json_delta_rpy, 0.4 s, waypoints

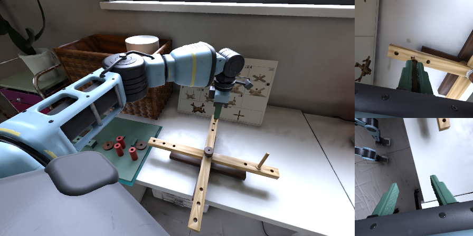R 534 -211 181, -13 33 -93, 93 37 0, 62. L 661 223 124, -1 0 -100, -90 -43 1, 9. Base. Head 39 41. Camera 202 53 510, 58 48 -66, 64 -77 0

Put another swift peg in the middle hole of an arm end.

{"right": {"position": {"x": -0.6, "y": 0.4, "z": 0.3}}, "left": {"position": {"x": 1.7, "y": -0.2, "z": -0.6}, "rotation": {"roll": -0.1, "pitch": -0.5, "yaw": 0.1}, "grip": 0.00}, "base": {"forward": -0.1, "left": 0.2, "turn_left": 0.0}}
